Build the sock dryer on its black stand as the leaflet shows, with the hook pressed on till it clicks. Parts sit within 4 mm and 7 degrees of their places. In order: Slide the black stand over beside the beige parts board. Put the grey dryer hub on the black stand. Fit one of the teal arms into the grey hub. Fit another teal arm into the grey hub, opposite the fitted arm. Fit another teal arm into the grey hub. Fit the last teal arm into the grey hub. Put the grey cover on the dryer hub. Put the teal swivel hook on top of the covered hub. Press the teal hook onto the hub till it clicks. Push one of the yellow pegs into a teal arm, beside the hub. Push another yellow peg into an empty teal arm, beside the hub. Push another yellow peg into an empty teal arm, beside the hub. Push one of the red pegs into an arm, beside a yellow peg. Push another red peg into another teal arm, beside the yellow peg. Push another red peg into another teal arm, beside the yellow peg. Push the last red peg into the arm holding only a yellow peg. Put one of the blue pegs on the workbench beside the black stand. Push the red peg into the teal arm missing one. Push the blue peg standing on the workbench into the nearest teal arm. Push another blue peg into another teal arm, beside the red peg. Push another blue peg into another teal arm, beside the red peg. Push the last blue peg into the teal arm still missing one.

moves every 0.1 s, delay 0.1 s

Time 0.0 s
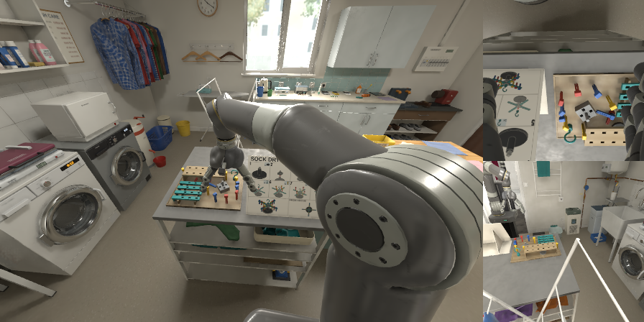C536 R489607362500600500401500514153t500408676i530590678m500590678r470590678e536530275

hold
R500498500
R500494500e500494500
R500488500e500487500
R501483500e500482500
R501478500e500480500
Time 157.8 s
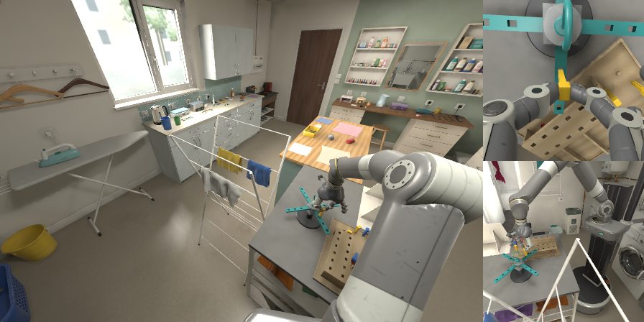C536 R608672385506600505599493513007t500485675i530596676m500515677r470594677e583550301

R502504499
R501504499
R500504500
R500506500
R500508500
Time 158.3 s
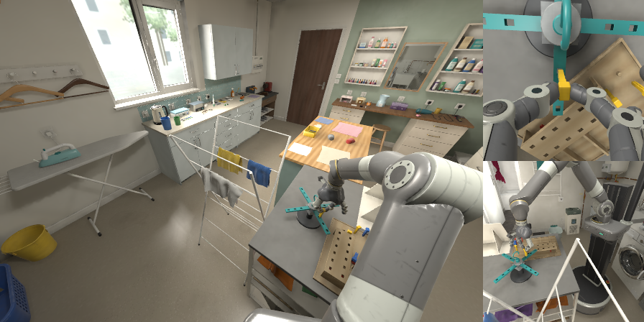C536 R609674385506600505599493513007t500485675i530596676m500515677r470594677e584550302

hold
hold
R500503500
hold
R500502500
R500499500
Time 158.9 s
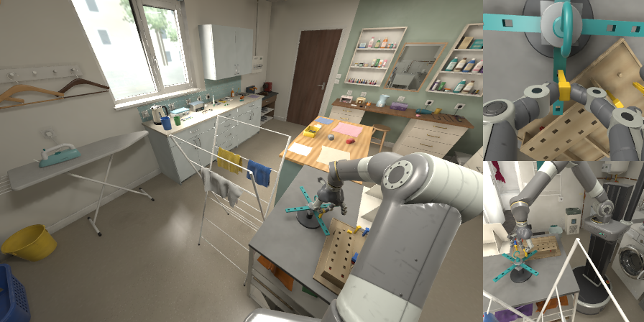C536 R609675385507600505599493513007t500485675i530596676m500515677r470594677e584551303

R500495500
R500492500
R500492499
R500495500
hold
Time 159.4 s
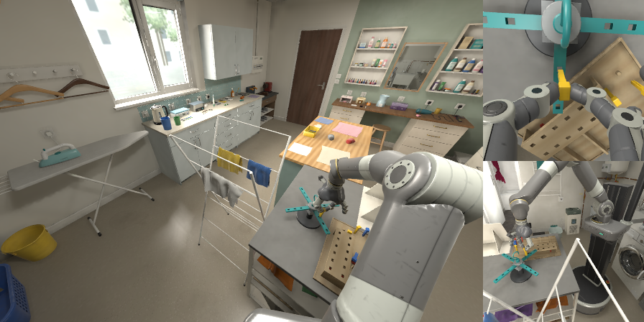C536 R609672385506600505599493513007t500485675i530596676m500515677r470594677e583550301

hold
hold
R500502500
R500504500
R499508501
R499510501
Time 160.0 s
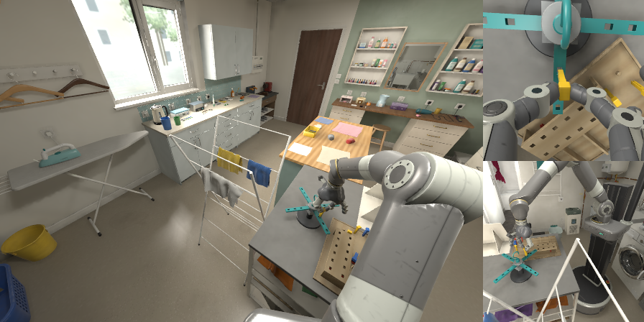C536 R609673385506600505599493513007t500485675i530596676m500515677r470594677e583550302

R500507500
hold
R500500499
hold
R500502500
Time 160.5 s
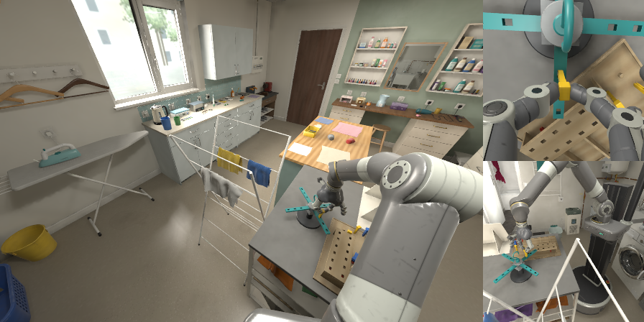C536 R608676385506600505599493513007t500485675i530596676m500515677r470594677e584551303

R500510501
R499519501
R498525501
R498526500
R499516500e506508505
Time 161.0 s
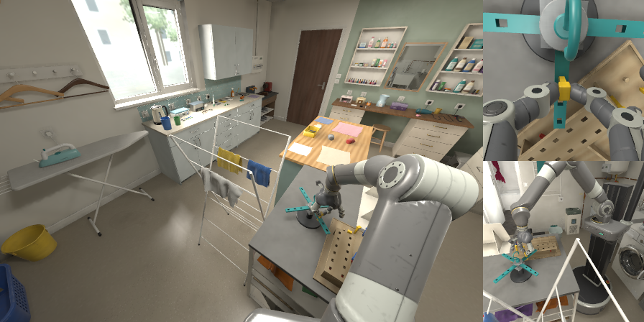C536 R608685386506600504599493513007t500485675i530596676m500515677r470594677e585555307

Rt500521490m500465480
Rt500507497m500487495
Rt500499500m500501500
Rt500498500m500502500
Rt500497500m500503500
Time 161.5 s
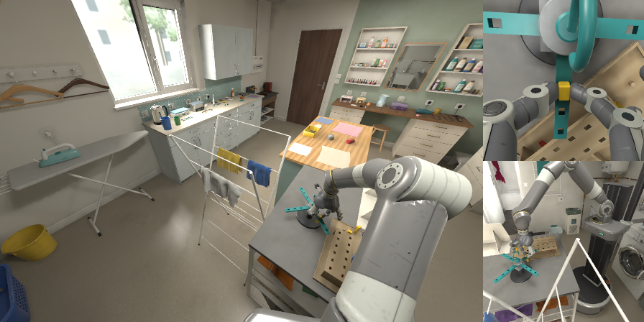C536 R608687386506600505599493513011t500483675i530596676m500517678r470594677e587556307

hold
hold
Rt500499500i500507497m500501500r500507497
Rt500498500i500518490m500501500r500517491
Ri500520488m500501500r500520488
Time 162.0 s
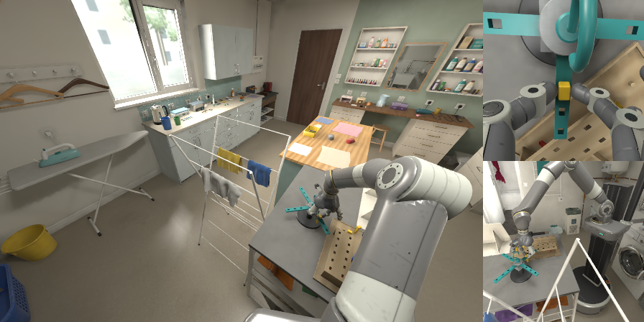C536 R608687386506600505599493513016t500480675i530600674m500519678r470598675e587556307

Rt500498500i500516489m500501500r500519487
Ri500512491r500514489
Ri500509493r500510492
R500498500t500497500m500502500
R500489500500499500500
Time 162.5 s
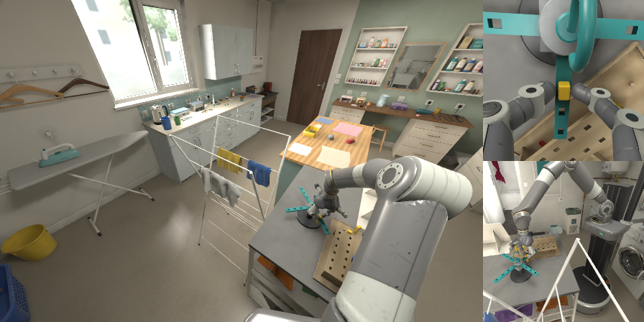C536 R608687386506600505599493513019t500478675i530623658m500520678r470623658e586556307

R501479499500496500500
R506473498499488500500r500501499
R513475497499481500500
R525485496499476500500i500500499
R536498494499473500500
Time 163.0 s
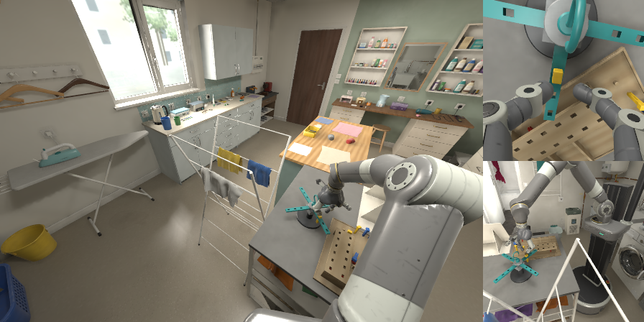C536 R612675385506600506593493535023t500476675i530624657m500522678r470624657e589552301

R544506493499469500500i500501498
R548510492499466500500i500503497e535519490
R549512491499466500500i500503497e536523489
R550512491500466499500
R550512492500465499500i500503497
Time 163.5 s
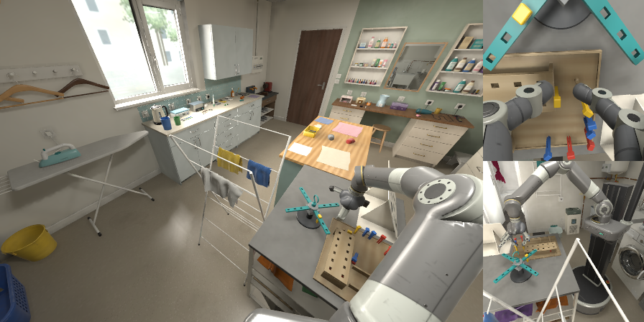C536 R637680381502600506555494583023t500476675i530619662m500522678r470625657e606563296

R548511493500466499500i500503497
R542511493500470499500i500503497
R534511494500476499500i500503497
R521512497501486499500i500504497
R509514499501494499500
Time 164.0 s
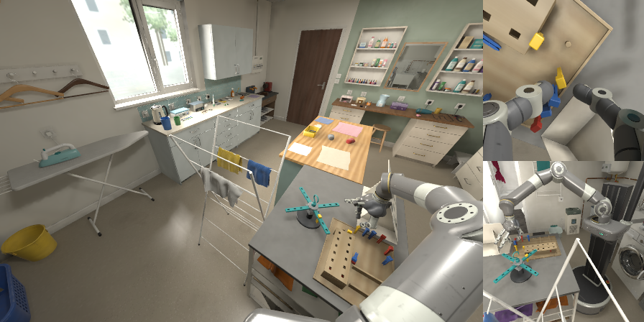C536 R660686377499600507503493600023t500476675i530616664m500522678r470625657e618576293

R503514499
R501511500i500505496
R500506500i500505496
hold
hold
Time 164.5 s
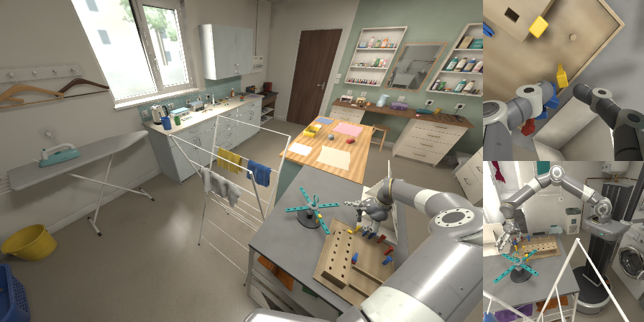C536 R662692377500600507500493600023t500476675i530623658m500522678r470625657e619578294

Ri500502498
R500502500
R500509501
R500516501
R500517500e505510501
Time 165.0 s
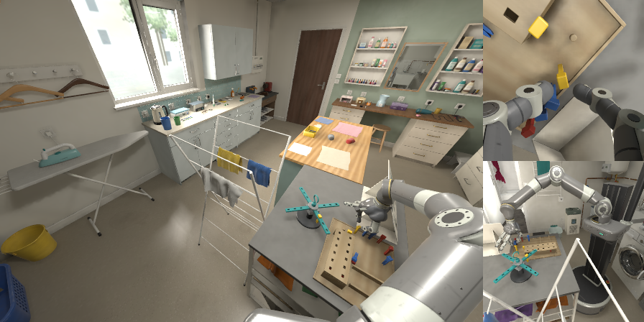C536 R662694377500600507500493600023t500476675i530623659m500522678r470625657e620580295

R500513500i500503497e505508500
R500507500
hold
hold
hold
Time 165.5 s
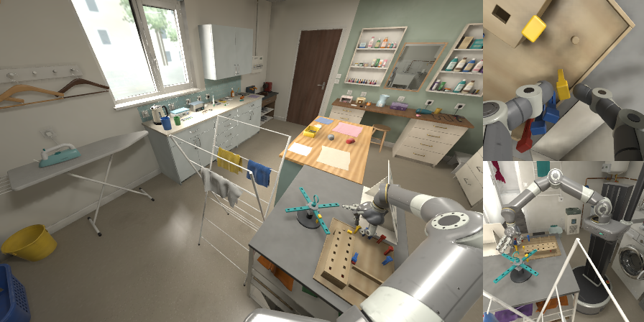C536 R662699377500600507500493600023t500476675i530622659m500522678r470625657e621583295

Rt500503500i500502498m500496500
Rm500495500
Rt500504500
Rt500504501m500495500
Rm500495500
Rt500504500m500495500
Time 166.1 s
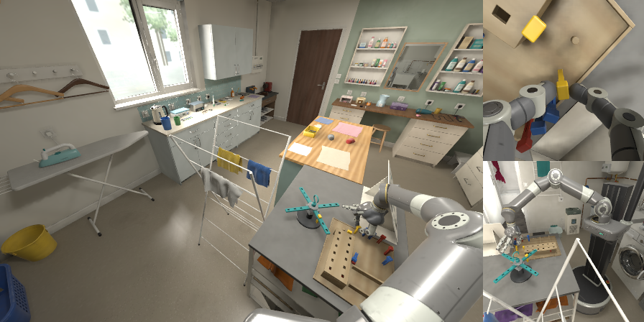C536 R662699377500600507500493600012t500480676i530621660m500516678r470625657e621583295

Rt500505498m500492497r500499501
Rt500516492i500499500m500475487r500495504
Rt500527486i500496503m500461475r500493506
Rt500529484i500493505m500457472r500492506
Rt500529485i500495504r500492506
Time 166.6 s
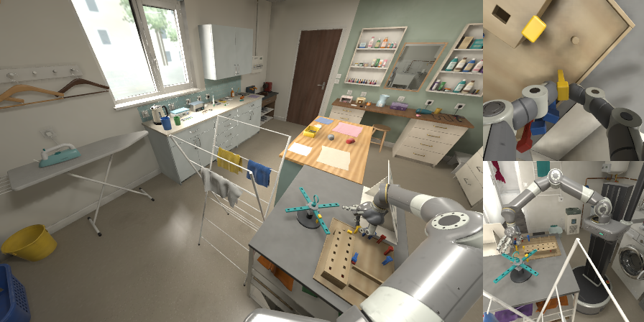C536 R662699377500600507500493600007t500483675i530613667m500513677r470618662e621583295

R500498500i500497502r500492506
R500494500i500499501r500492505
R499485500r500492505
R497476501499500500500i500497502r500492505
R489468507499499500500i500498501r500492505
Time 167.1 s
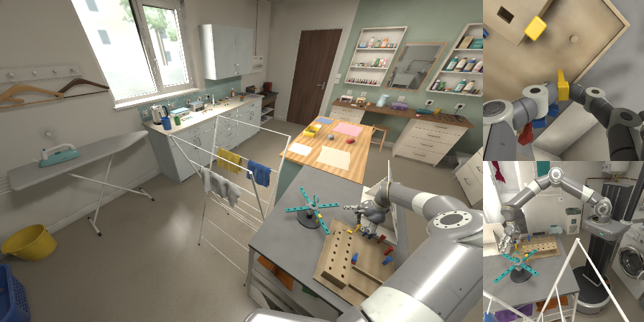C536 R661693377500600507500493600007t500483675i530609670m500513677r470606670e619579294

R480465516499499501500r500492504
R470468524499499501500i500498501r500491504
R462474530498498501500i500496502
R458477532e482494519
R458478532499499500500i500496502e483495518
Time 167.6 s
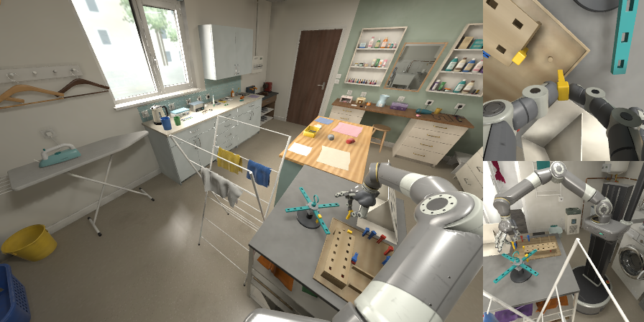C536 R644676390499600505498495600007t500483675i530604672m500513677r470595675e610572301

R460478531499498501500i500496502r500499501
R463480529
R470485523499499501500i500496502
R477491517
R487501510
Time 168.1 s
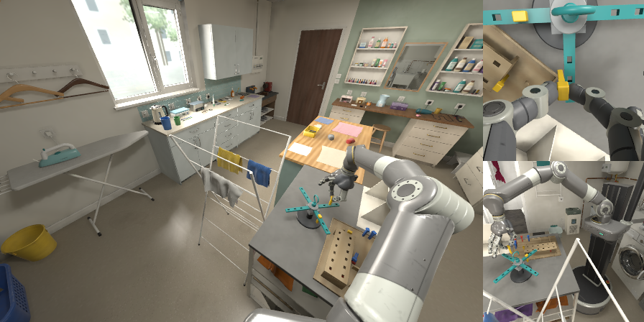C536 R625667404498600503495497600007t500483675i530599675m500513677r470595676e602571311

R494509505i500498501
R498511502
R499510500
R499506500
R500502500
